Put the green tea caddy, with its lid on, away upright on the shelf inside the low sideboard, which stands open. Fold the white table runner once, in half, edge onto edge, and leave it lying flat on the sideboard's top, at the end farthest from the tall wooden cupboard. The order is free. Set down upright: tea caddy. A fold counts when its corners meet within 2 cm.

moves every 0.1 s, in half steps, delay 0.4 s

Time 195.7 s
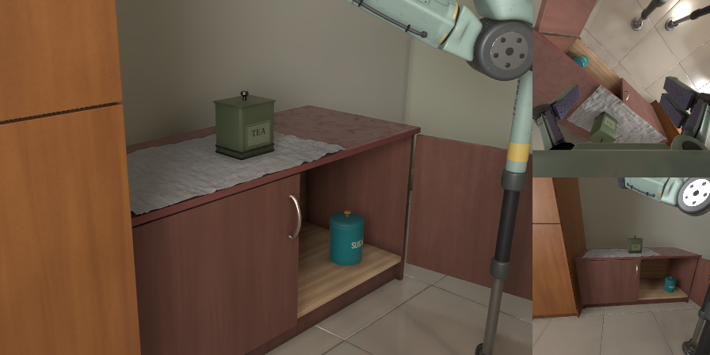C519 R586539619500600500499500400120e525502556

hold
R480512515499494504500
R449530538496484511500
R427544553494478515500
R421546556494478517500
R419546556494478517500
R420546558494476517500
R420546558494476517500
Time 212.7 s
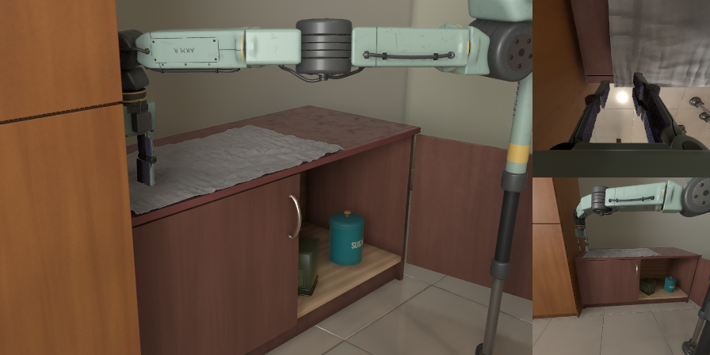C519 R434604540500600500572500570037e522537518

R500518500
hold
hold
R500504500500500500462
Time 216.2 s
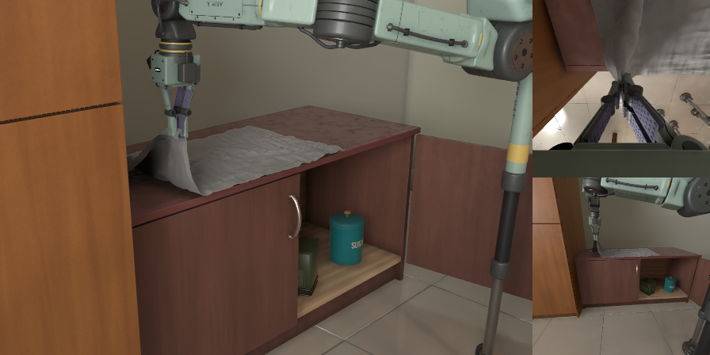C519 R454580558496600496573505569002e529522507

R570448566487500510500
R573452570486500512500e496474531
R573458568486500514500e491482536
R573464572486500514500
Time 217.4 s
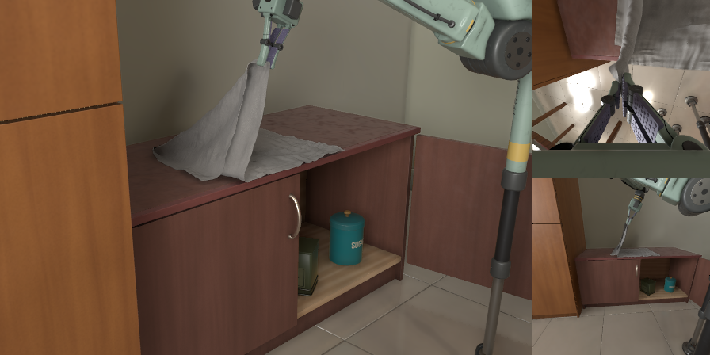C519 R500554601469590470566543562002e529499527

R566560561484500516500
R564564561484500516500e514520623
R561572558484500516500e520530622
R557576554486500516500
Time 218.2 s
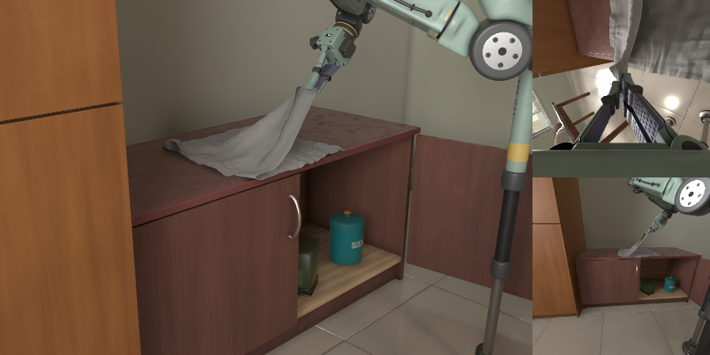C519 R528575629449570450551571548002e530502576

R503506504500500500500
hold
hold
hold
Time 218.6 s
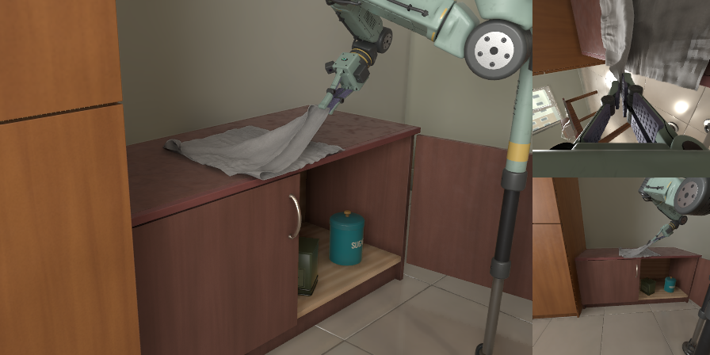C519 R536587636444561445545579542002e536509596

R500500500
hold
R507516507498500502500
R517536518495500507500e529514546
R524552527493500509500e540524563
R524552529493502509500e537534559
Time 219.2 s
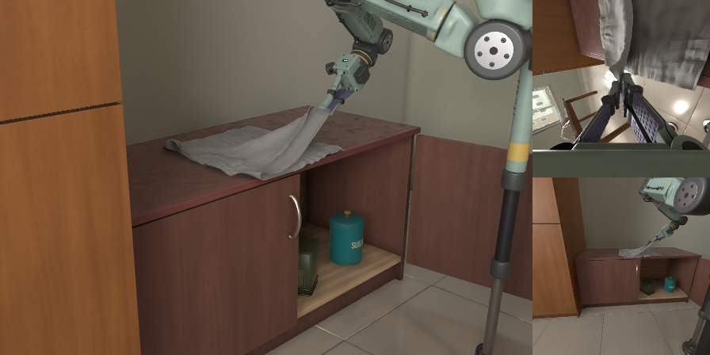C519 R536588636444562445546579542002e537510596

R520550523495502507500
R514548516497502507500
R512544510497500507500
R509544509
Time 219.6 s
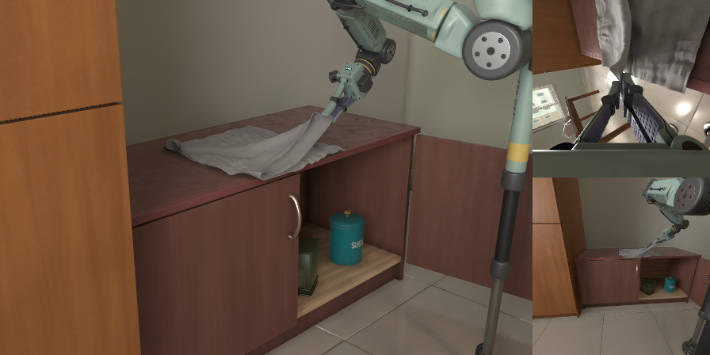C519 R539594639442558443542582539002e541513604

R509542509498500502500
R507536505498500502500
R505526503498500502500
R503518504498500502500
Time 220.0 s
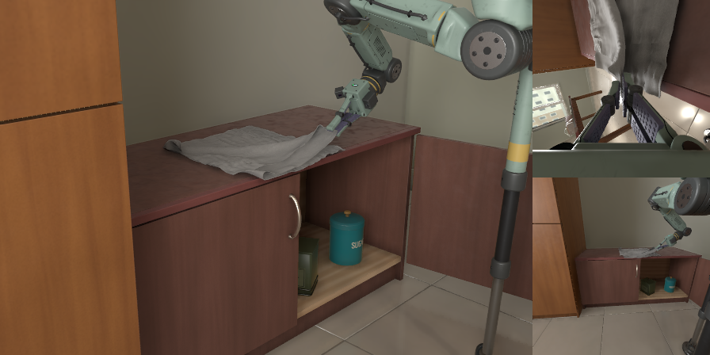C519 R542604643438553441538585536002e546522612

R500508502
hold
hold
R500500500500502500512
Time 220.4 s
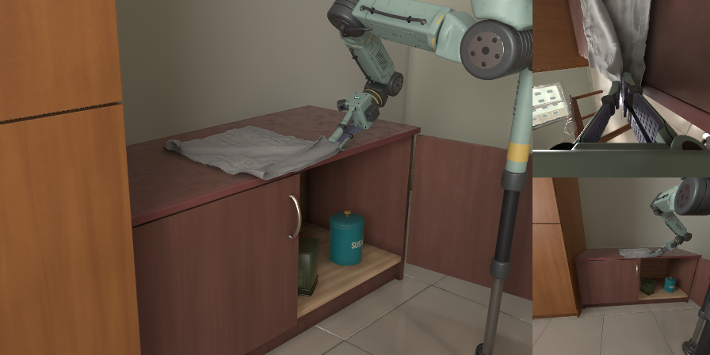C519 R544612644438551440537586535002e548528616

hold
hold
hold
R502500500500498500517
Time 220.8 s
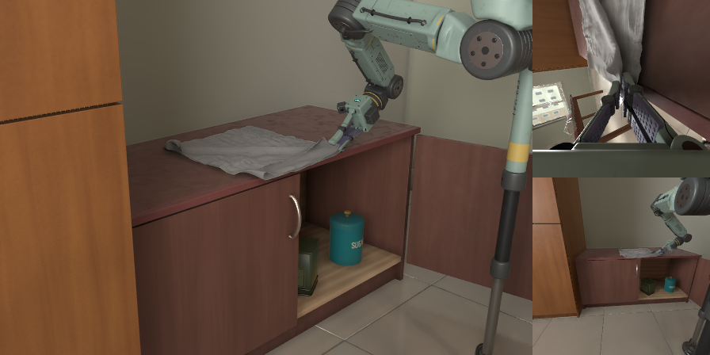C519 R544613645437550440536586535002e548529616

R514488512504498497500e513482508
R529470530509498493540e524458511
R513466522517492489540e503452492
R479472495523482491500
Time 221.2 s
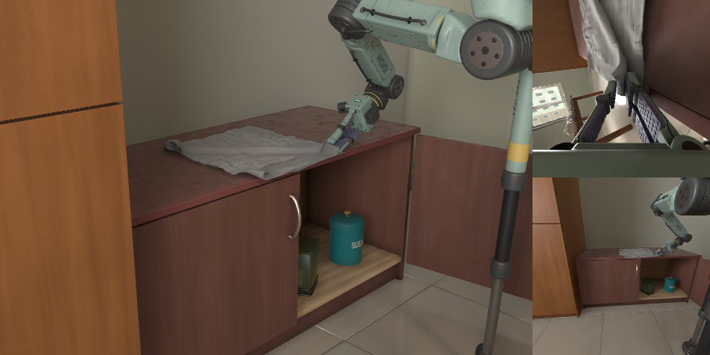C519 R544613645437550441537586534015e548529616

R447484471525474492500
R438488465525472492500
R432488462525472494500
R432488462525472494500
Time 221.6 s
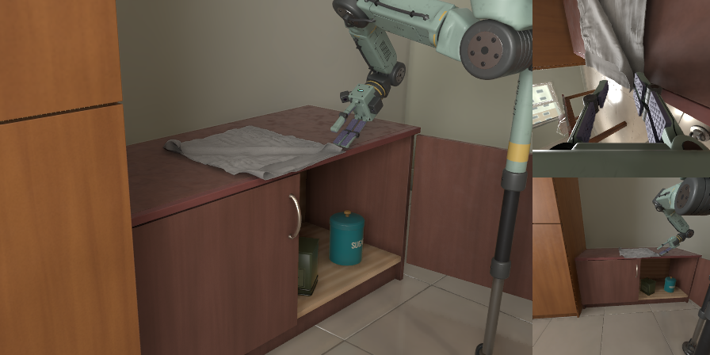C519 R546608648442558443539581543046e551523617

R434490463525472494500
R436490465525472494500
R434488463525472494500e452496410
R434488463525472494500e454504406
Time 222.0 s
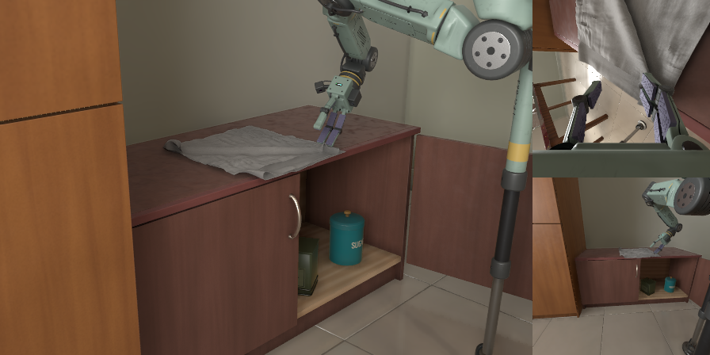C519 R533605641456571445532570564063e539515603

R436492463523474495500e463504410
R434490461523474495500e466512408
R434490463525472494500e470516407
R432488462525472494500e479510410
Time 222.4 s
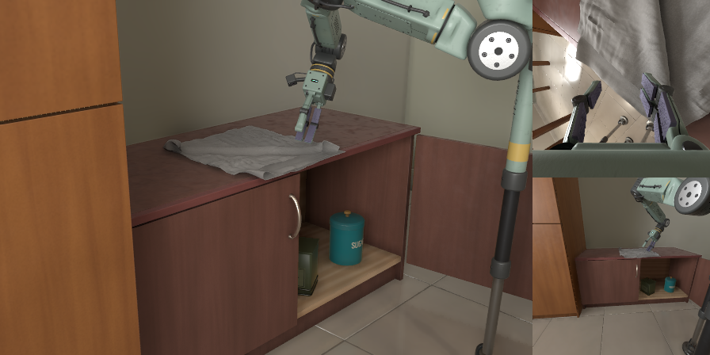C519 R520602633470582452520555581063e530511585

R434488463526472496500
R434488463526472496500
R434490465525472494500
R432488464525472494500
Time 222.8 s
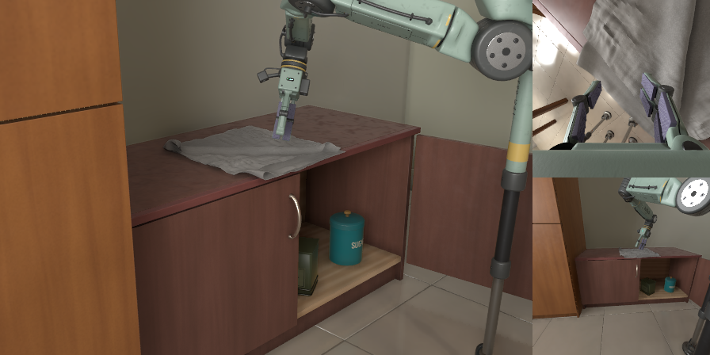C519 R506600625483591463504539592063e522514566

R434488465523474495500
R434488465523474495500
R438490467523474495500
R440490466522476497500
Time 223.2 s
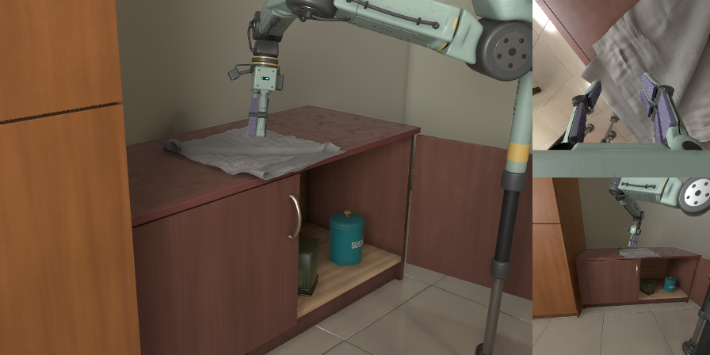C519 R492598618492597478486521597063e520514549

R456492476518482497500
R476496487510490499500
R491500495
hold
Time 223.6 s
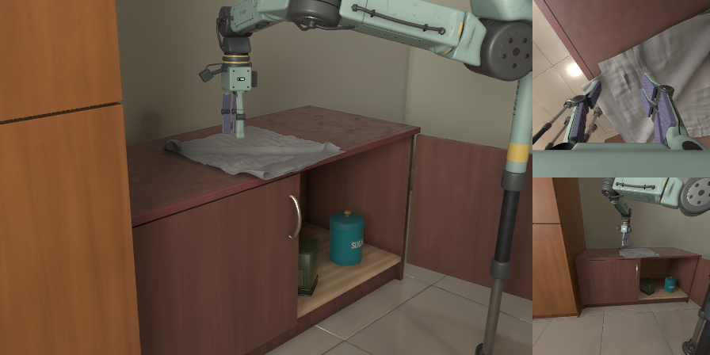C519 R479595610499600494468506595063e520517537

hold
R516526487500486500469
R533550477500472500500
R540564470500466500500
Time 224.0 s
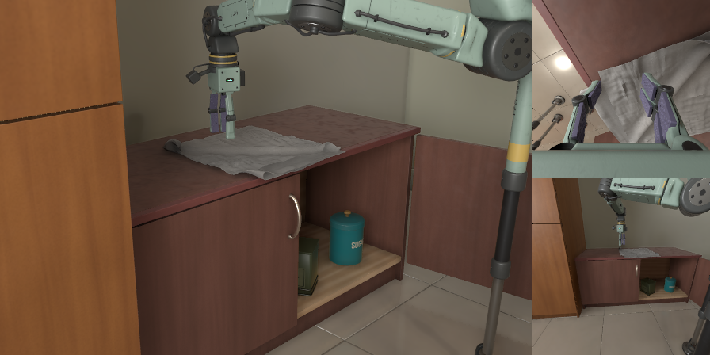C519 R474595608500600500462500592063e521519532

R536558472500470500500
R527552478500476500500
R516542487500486500500
R507534495500494500500
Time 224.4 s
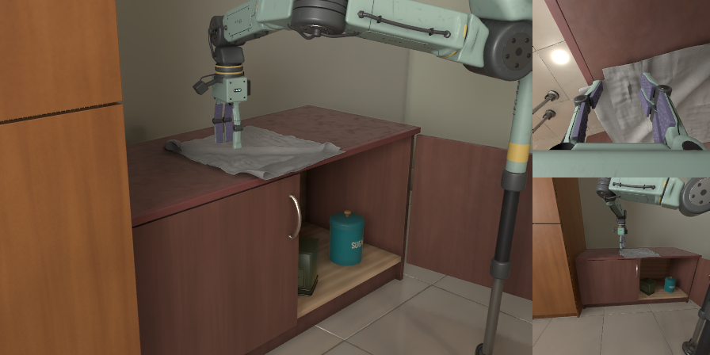C519 R478601605500600500450500587056e521520528

R502530498
R500520500
hold
hold
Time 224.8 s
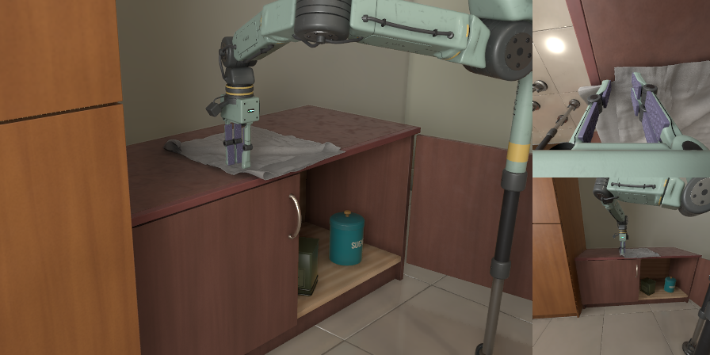C519 R483611601500600500438500579032e522522524

hold
R500502500500500498490
R500502500500500498490
R500502500500500500490
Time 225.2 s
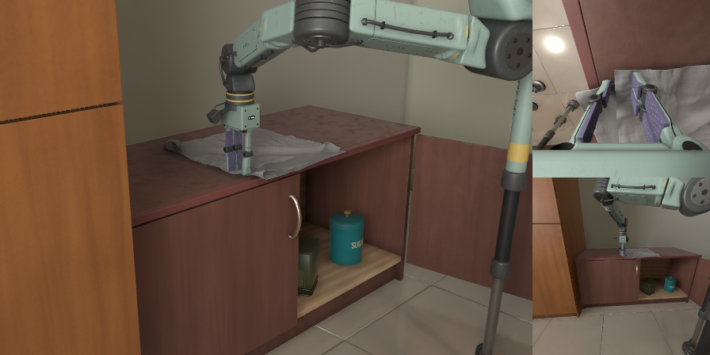C519 R483614601500600500438500578032e521524524

R500502500498500500490
R500502500498500500490
R500502500500500500490
R500502500500500500494
R500502500500500500495
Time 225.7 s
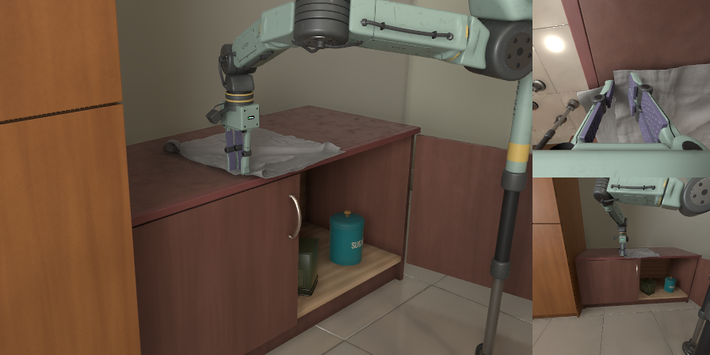C519 R483615601500600500438500578023e521524524

R500502500500500500495
R500502500500500500495
R500502500
hold
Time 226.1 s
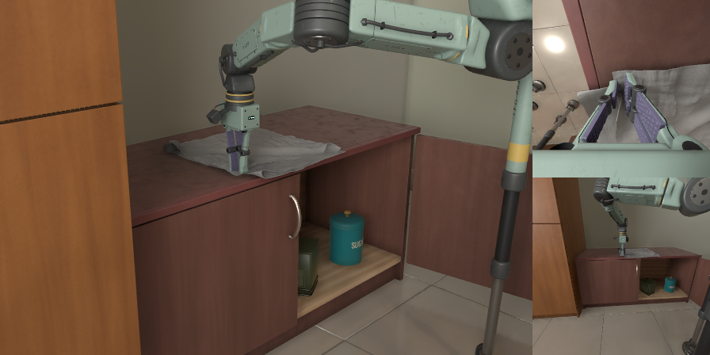C519 R483615601500600500438500578009e521524524

hold
hold
hold
hold
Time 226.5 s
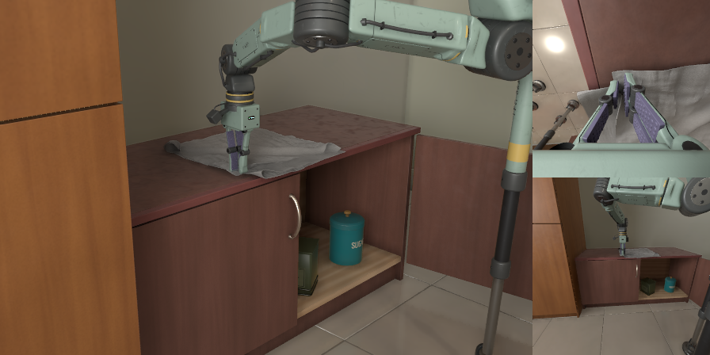C519 R483615601500600500438500578007e521524524

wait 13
R500492500
R500482500
R500476500
R500478500
R500486500
hold
hold
hold
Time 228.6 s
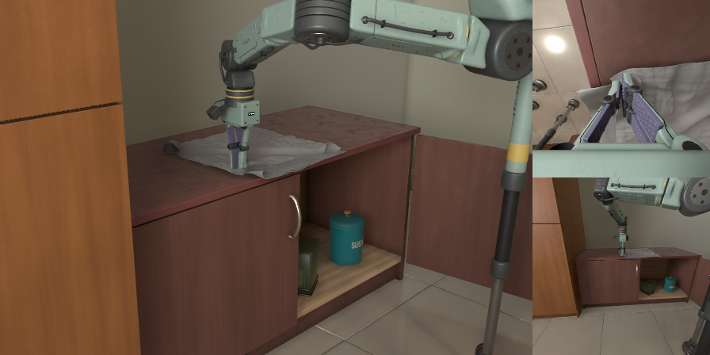C519 R483612601500600500438500578002e522523524

R500480514500516500500
R500462530498532500500
R503452548495538505500
R504454556491536507500
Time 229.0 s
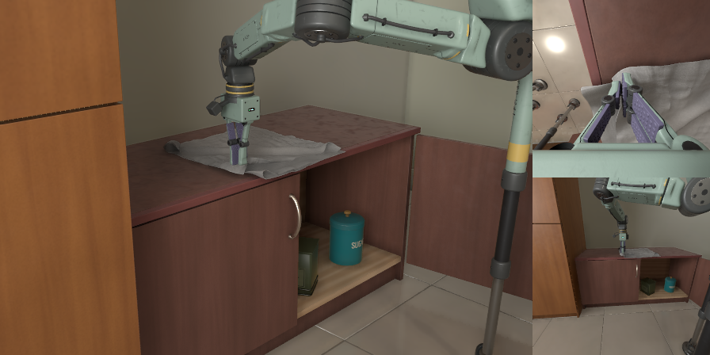C519 R483610601500600500438500578002e522522524

R505454562488534512500
R506456566484534514500
R506458568484532514500
R506456570484532514500
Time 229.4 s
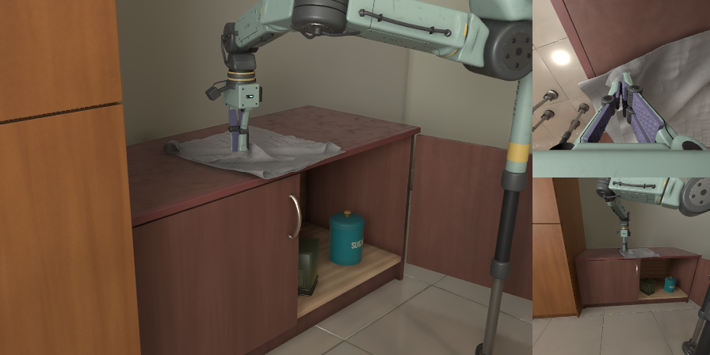C519 R484603608498600498455501590002e521519528

R504458566484532513500
R506464568482532513500
R506474570482532513500
R506480570480532513500
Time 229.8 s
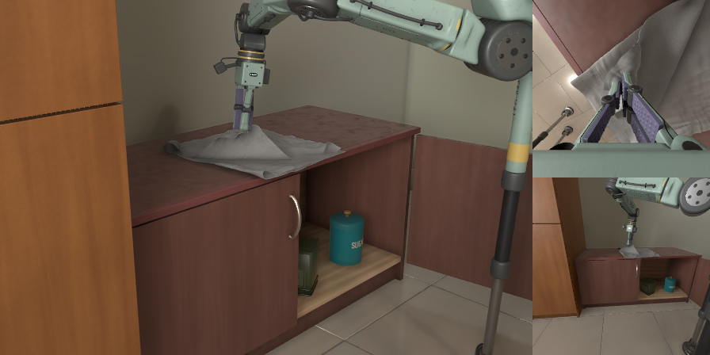C519 R485593622487598488478508597002e521514543

R504488566479530511500
R504494568477530509500
R506500570477530509500
R506502568477530509500
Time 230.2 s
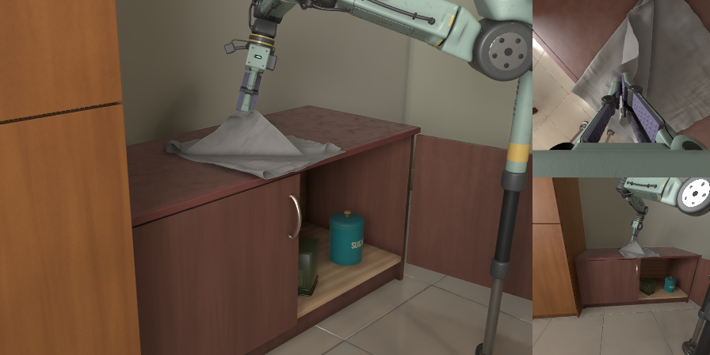C519 R486586636474595480499520598002e523510560

R506502570477530511500
R505506574477530511500
R505510578478530513500
R506514580478528517500
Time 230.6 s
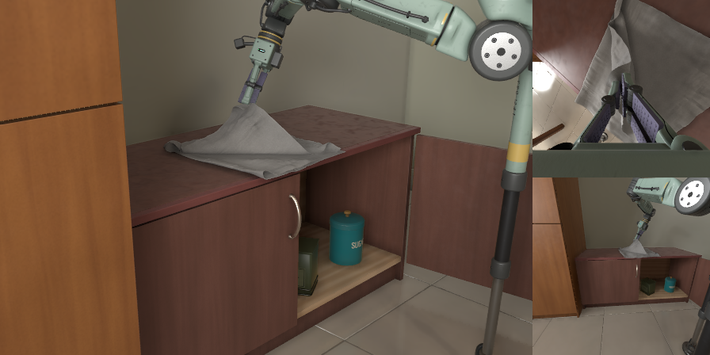C519 R487585651463589472518537591002e527512579

R508518582479526521500
R509524586481526521500
R506524584483526523500
R505522576485524520500
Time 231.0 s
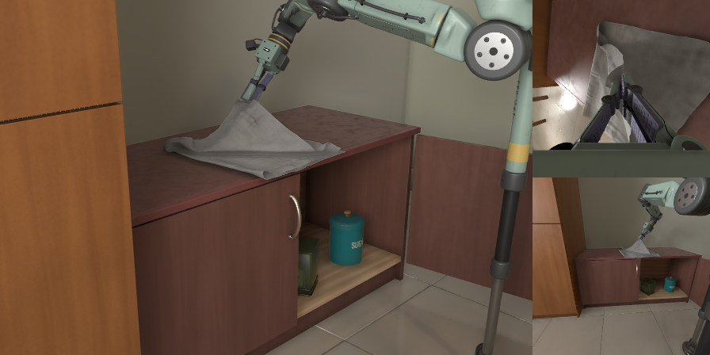C519 R488587666450580467533553578002e535518597

R504514552490516516500
R502508526495508509500
hold
hold
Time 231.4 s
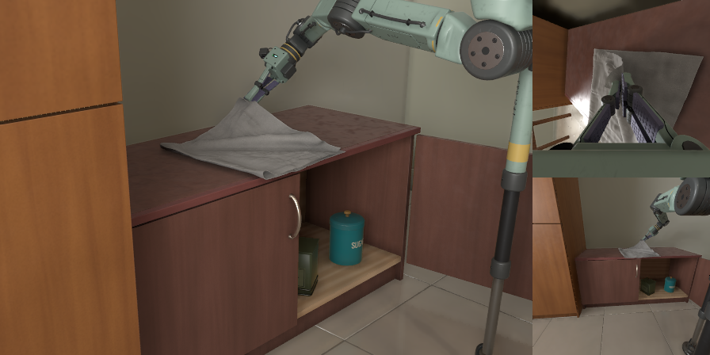C519 R489591683433566467536568563001e548529616

hold
hold
hold
hold
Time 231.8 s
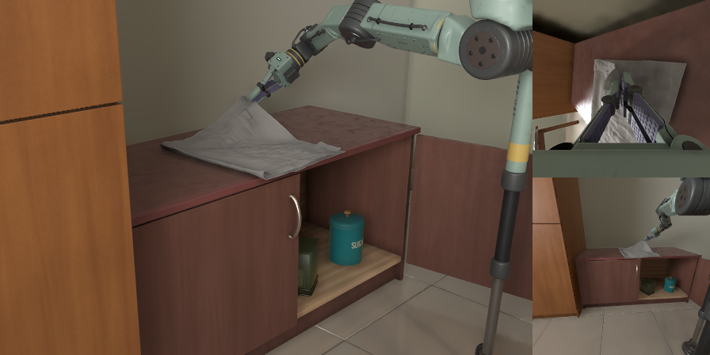C519 R490592688428561468536573559001e555535622

R510516525505508507500
R517532546510514515500e512526510
R520542552513514516500e516536512
R510542539512512514500
R504546528510510513500
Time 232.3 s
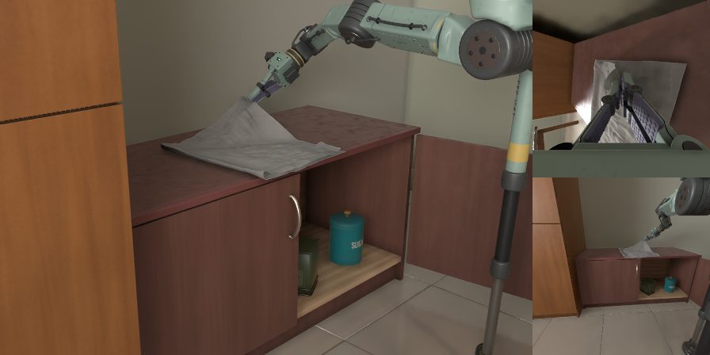C519 R490592689427561469536572559001e555535622

R499548518507508509500e505540503
R496544513507506509500e502540500
R495538509507504507500
R497526507505504505500
